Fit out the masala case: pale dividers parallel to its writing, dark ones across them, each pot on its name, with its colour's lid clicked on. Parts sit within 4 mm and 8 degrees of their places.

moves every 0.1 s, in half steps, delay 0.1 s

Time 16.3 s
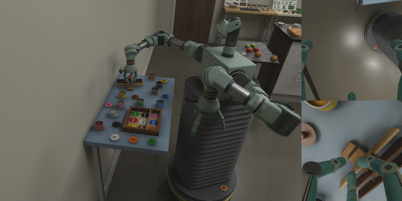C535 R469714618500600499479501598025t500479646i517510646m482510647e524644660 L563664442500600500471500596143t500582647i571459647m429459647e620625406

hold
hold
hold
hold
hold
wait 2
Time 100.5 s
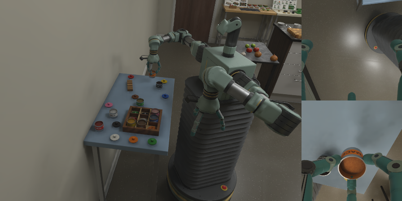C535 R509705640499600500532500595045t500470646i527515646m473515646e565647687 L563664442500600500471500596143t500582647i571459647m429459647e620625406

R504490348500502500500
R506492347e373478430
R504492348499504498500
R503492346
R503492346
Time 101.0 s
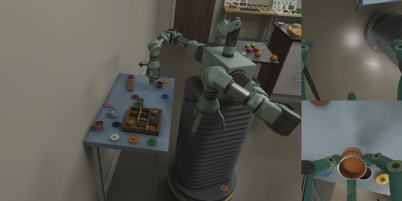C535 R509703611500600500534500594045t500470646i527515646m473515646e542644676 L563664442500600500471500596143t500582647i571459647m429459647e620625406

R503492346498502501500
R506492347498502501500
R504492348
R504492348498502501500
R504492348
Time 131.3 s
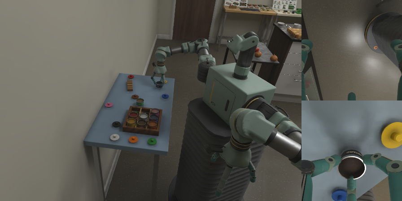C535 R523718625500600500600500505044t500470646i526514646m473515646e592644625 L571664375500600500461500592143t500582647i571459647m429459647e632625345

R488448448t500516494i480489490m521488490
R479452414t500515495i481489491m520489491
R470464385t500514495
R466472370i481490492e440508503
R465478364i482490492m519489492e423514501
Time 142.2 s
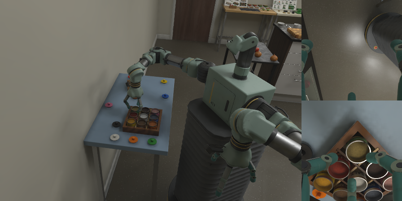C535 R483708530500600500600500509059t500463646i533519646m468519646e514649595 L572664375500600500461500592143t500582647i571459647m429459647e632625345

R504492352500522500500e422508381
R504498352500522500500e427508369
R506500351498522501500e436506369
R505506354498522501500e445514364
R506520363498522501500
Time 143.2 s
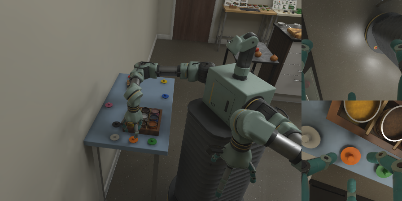C535 R483714481500600500598500481060t500462646i533519646m467519646e493656552 L571664374500600500461500592143t500582647i571459647m429459647e632625345

hold
hold
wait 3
R502498504
R501498506
hold
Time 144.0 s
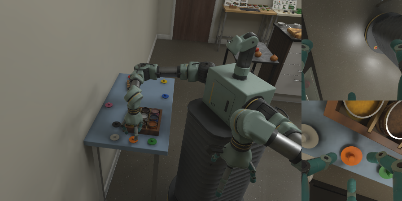C535 R483716480500600500598500480060t500462646i533519646m467519646e493658551 L572664375500600500461500592143t500582647i571459647m429459647e632625345

hold
hold
hold
R500514500t500507500i493496500m507496500
R500532500502500499500t500511500i490494500m510494500
R500542500t500511500i490495500m510494500
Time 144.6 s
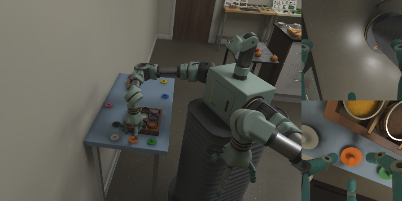C535 R483717481500600500598500480053t500466646i530517646m470517646e493658551 L572664375500600500461500592143t500582647i571459647m429459647e632625345

R500540500t500502500i497499499m503498499
R503526501t500511496i486492494m515492494
Rt500502500i498499500m502499500
Rt500510497i488493496m512493495
Rt500498502i503502503m496502503
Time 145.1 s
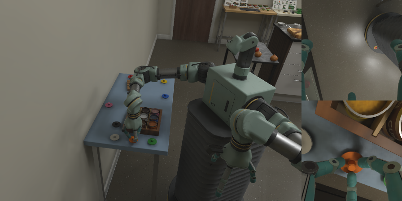C535 R483723481500600501598500480027t500478645i518511644m482510644e494662550 L572664375500600500461500592143t500582647i571459647m429459647e632625345

Rt500504499i494496498m506497498
Rt500512495i485491492m515491492
Rt500500502i501500502m499500502
Rt500499503i507504504m492504504
Rt500504498i495497498m505497498
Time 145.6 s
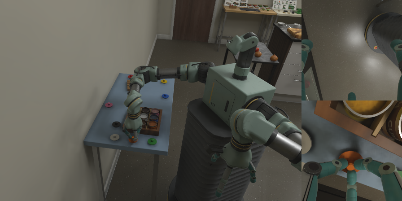C535 R483723481500600500598500480015t500482645i513507644m488507644e494662550 L572664375500600500461500592143t500582647i571459647m429459647e632625345

Rt500519490i477487485m523487485
Rt500525484i468482475m532482475
Rt500522486i472484478m528485478
R501494502m527485479
R501470502i474484479
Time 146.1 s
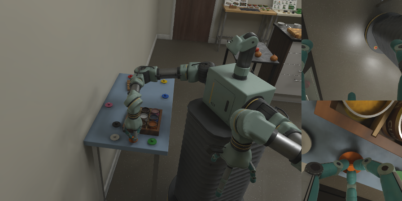C535 R483723481500600501598500480009t500486643i510506643m490505643e494662550 L572664375500600500461500592143t500582647i571459647m429459647e632625345

R506440506t500521487
R523414522
R547402541
R575418564
R597438582
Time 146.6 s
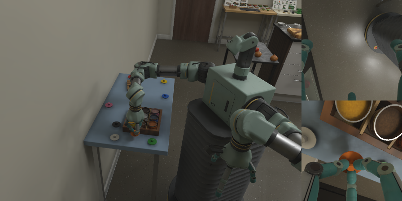C535 R487711484500600500598500480009t500486643i510506643m490505643e493656553 L572664374500600500461500592143t500582647i571459647m429459647e632625345

R606462591500502500500
R605476589
R589486577
R571490560
R545494537501500497500
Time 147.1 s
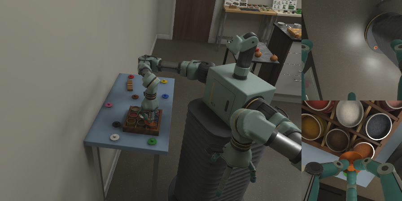C535 R506705499499600500598501479009t500486643i510506643m490506643e498653568 L572664375500600500461500592143t500582647i571459647m429459647e632625345

hold
hold
hold
hold
R503514501
R503530501
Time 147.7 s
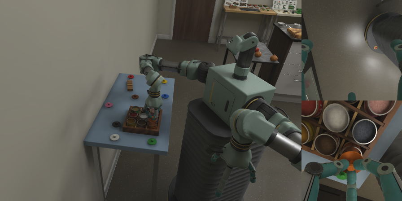C535 R510704503500600500598500479009t500486643i510506643m490506643e499653571 L571664375500600500461500592143t500582647i571459647m429459647e632625345

R503540501
R503538501
R503532501m526484479
R503530501
R501526502
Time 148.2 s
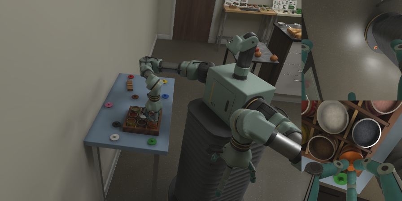C535 R510711502500600500598500479009t500486643i510506643m490505643e500657571 L572664375500600500461500592143t500582647i571459647m429459647e632625345

R501522502
R501510502i473485478m527485478
R501498502
R501496502
hold
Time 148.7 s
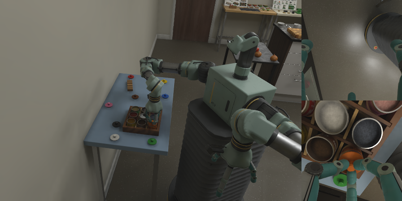C535 R510712502500600500598500479009t500486643i510506643m490505643e500657572 L572664375500600500461500592143t500582647i571459647m429459647e632625345

hold
hold
R503498501t500516491i479488485m521488485
R503496501t500506497i492495496m508496496
Rt500499500i501500500m499500500
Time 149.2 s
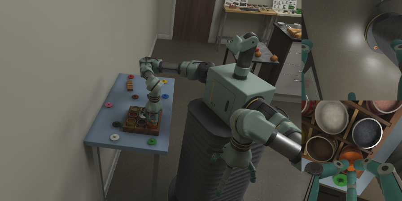C535 R510712502500600500598500479009t500486643i510506643m490506643e500657571 L572664375500600500461500592143t500582647i571459647m429459647e632625345

R501492502t500498500i501501500m499501500
R495476503t500498500i501501500m498501500
R482460505
R449458511i500500499
R414470517t500498501i504502501m496503501
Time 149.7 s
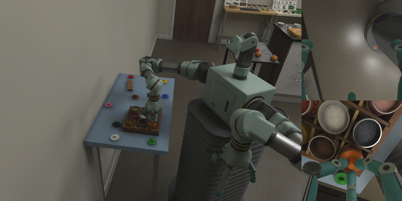C535 R509709502500600500598500479015t500483644i512507644m487507644e499656572 L571664375500600500461500592143t500582647i571459647m429459647e632625345

R384488521t500496502i506503502m495504502
R370500525t500495502i506504503m494504502
R364508526i504503502
R362510527t500498501i503502501m497501501
R362512527
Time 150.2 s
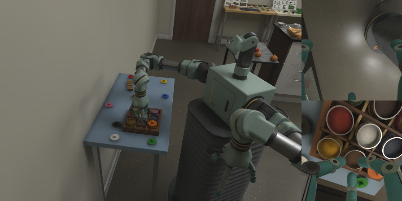C535 R489706506501600500598499479027t500478646i518511646m481511646e501651575 L571664375500600500461500592143t500582647i571459647m429459647e632625345

R365516527
R373524525t500499500
R387534522499500503500
R415542516
R445544512
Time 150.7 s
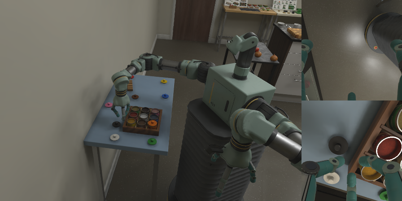C535 R463710511501600500598499479031t500477646i520512646m480511646e499651571 L572664375500600500461500592143t500582647i571459647m429459647e632625345

R472532506
hold
hold
hold
hold
